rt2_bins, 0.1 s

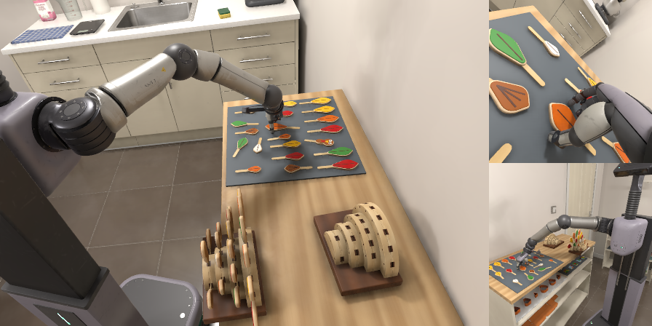R 542 -473 18, 0 0 -100, 100 4 0, 35, tips 13 6 105, 12 72 105, 5 37 63, -8 34 55. Base. Camera -398 -664 712, 70 24 -67, 23 -97 -11

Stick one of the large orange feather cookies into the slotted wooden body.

0 128 128 128 128 128 128 160 128 128 128 128 127 128 128 128 128 128 128 128 128 128 128
